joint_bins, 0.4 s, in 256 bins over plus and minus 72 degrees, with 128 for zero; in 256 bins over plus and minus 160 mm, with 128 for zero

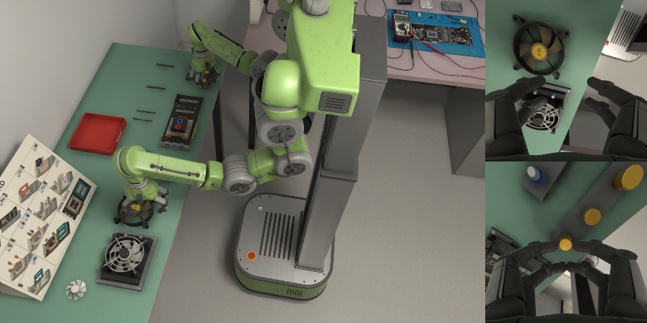R joints 26 -20 69 49 135 129 -114, 429 -357 28, -5 5 -100, -74 -67 0, 18, tips 18 -18 131, 18 16 130, -18 7 131, -18 -7 131. L joints 15 -17 64 69 111 158 110, 458 298 115, 0 0 -100, -97 -24 0, 61, tips 18 38 141, 18 -38 140, -18 -39 140, -18 39 140. Torso joints 724. Base. Camera 43 892 1295, 11 -57 -82, -98 -18 0

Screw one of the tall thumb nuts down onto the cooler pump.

128 128 128 128 128 128 128 0 128 131 127 128 126 128 128 129 128 128 129 128 128 128 128 128 128 128 128 124 128 128 128 128 128 128 128 128 128 128 128 128 128 128 128 128
